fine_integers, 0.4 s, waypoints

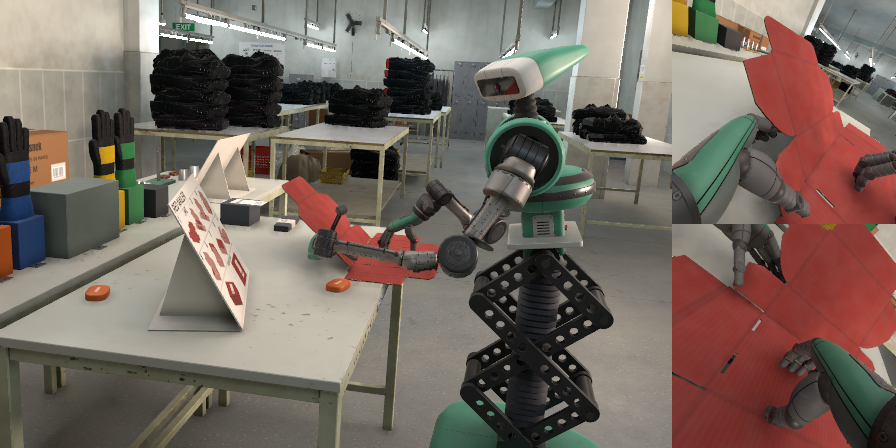R 379 16 798, -1 0 -100, 100 4 -1, 60, tips 15 9 124, 21 83 125, 4 85 125, -12 85 122, -28 87 109. L 531 144 822, -36 -80 -48, -89 44 -8, 96, tips 15 12 123, 21 -106 124, 4 -106 125, -13 -107 122, -29 -104 102. Base. Camera 72 1936 1305, 25 -95 -21, -96 -26 5
37860,1602,79753,-21738,-22576,14,5966,1477,929,12442,2133,8286,12548,365,8504,12510,-1239,8534,12175,-2776,8700,10897,53088,14421,82248,10968,-18683,7440,9600,1499,1211,12304,2129,-10616,12405,386,-10646,12518,-1260,-10698,12179,-2851,-10444,10221,0,0,0

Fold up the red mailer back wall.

37809,1515,78452,-21552,-22443,528,6380,1466,943,12443,2063,8389,12572,447,9294,12802,-1247,8616,12164,-2730,8707,10919,49936,12530,81779,10403,-19763,8484,9600,1494,1207,12322,2138,-10610,12409,377,-10675,12556,-1252,-10684,12197,-2771,-10478,10208,-11,-47,-3
